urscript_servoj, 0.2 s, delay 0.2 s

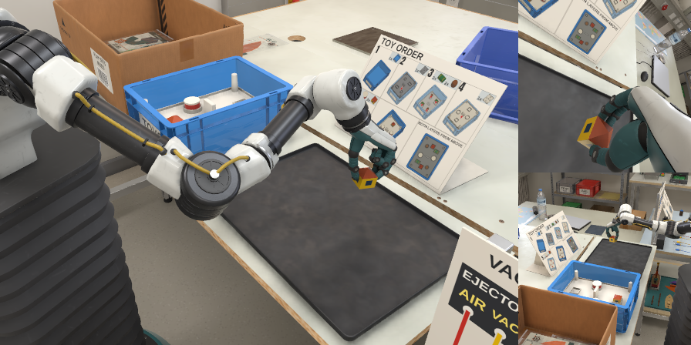R joints 15 57 88 34 -82 33, 439 -608 151, -15 -2 -99, 79 -61 -11, 33, tips 15 22 124, 24 70 125, 6 70 125, -10 42 56, -22 42 51. Torso joints 452. Base. Camera -377 -890 746, 67 46 -58, 56 -83 -1
servoj([0.2667, 0.9924, 1.5444, 0.5935, -1.4309, 0.5727])
rq_move(167)
set_thumb([0.015, 0.022, 0.124])
set_index([0.024, 0.070, 0.125])
set_middle([0.006, 0.070, 0.125])
set_ring([-0.010, 0.042, 0.056])
set_little([-0.022, 0.042, 0.051])
set_torso([0.452])
set_base([0.000, 0.000, 0.0000])

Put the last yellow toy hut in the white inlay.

servoj([0.4375, 0.8415, 1.6126, 0.6229, -1.5429, 0.3041])
rq_move(207)
set_thumb([0.016, 0.035, 0.121])
set_index([0.023, 0.062, 0.124])
set_middle([0.006, 0.063, 0.123])
set_ring([-0.010, 0.042, 0.057])
set_base([0.000, 0.000, 0.0001])
